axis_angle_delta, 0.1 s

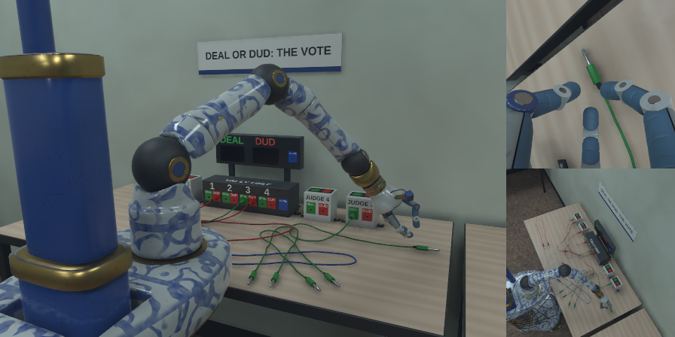R 608 -405 66, 29 -55 -78, -37 69 -63, 25, tips 0 -21 146, 18 10 146, -18 10 147. Base. Camera -572 -509 489, 88 43 -21, 44 -90 -2

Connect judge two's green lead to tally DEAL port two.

position: 1.3 2.5 0.8; rotation: -0.02 0.00 -1.00 20.0; gripper: 2.5; thumb: 0.0 0.0 0.0; index: 0.0 0.0 0.0; middle: 0.0 0.0 0.0
base: 0.0 0.0 0.0
